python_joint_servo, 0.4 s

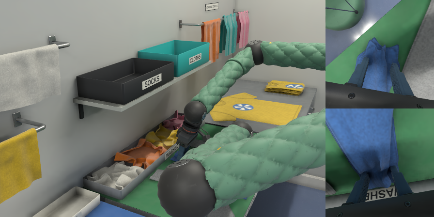R joints 87 26 -108 105 66 -70 85, 743 15 18, 26 0 -97, -2 100 -1, 44. L joints 75 51 -102 137 65 -81 37, 474 150 16, 0 0 -100, 79 62 0, 43. Torso joints 652. Base. Camera 207 1148 684, 45 -82 -34, -88 -48 -1
right.servo_j([1.525, 0.453, -1.893, 1.839, 1.151, -1.224, 1.491])
right.gripper.move(0.044)
left.servo_j([1.310, 0.889, -1.782, 2.398, 1.138, -1.419, 0.654])
left.gripper.move(0.043)
torso.move(0.652)
base.move(0.000, 0.000, 0.000)

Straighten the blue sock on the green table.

right.gripper.move(0.052)
left.servo_j([1.310, 0.888, -1.782, 2.399, 1.138, -1.420, 0.656])
left.gripper.move(0.052)
